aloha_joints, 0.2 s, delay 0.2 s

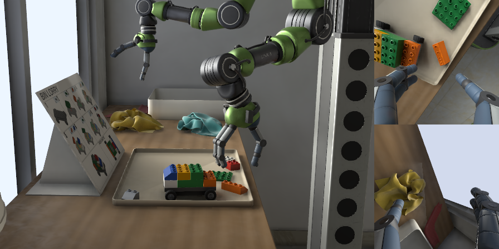R joints 18 17 83 6 -106 -4, 624 -369 253, 58 -5 -81, 78 -25 57, 126, tips 0 -75 146, 12 74 147, -12 74 147. L joints 40 -13 92 -13 -112 -19, 249 394 94, 7 8 -99, -93 -36 -9, 74, tips 0 46 146, 12 -45 146, -12 -45 147. Torso joints 815. Base. Camera 360 1599 453, 2 -98 -22, -100 -2 1
[0.695, -0.221, 1.606, -0.233, -1.949, -0.328, 0.59, 0.000, 0.046, 0.146, 0.012, -0.045, 0.146, -0.012, -0.045, 0.147, 0.321, 0.303, 1.451, 0.108, -1.844, -0.067, 1.00, 0.000, -0.075, 0.146, 0.012, 0.074, 0.147, -0.012, 0.074, 0.147, 0.815, 0.000, 0.000, 0.000]

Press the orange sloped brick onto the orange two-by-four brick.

[0.497, -0.261, 1.597, -0.517, -1.787, -0.818, 0.62, 0.000, 0.048, 0.146, 0.012, -0.047, 0.146, -0.012, -0.047, 0.147, 0.322, 0.303, 1.452, 0.108, -1.844, -0.068, 1.00, 0.000, -0.075, 0.146, 0.012, 0.074, 0.147, -0.012, 0.074, 0.147, 0.815, 0.000, 0.000, 0.000]
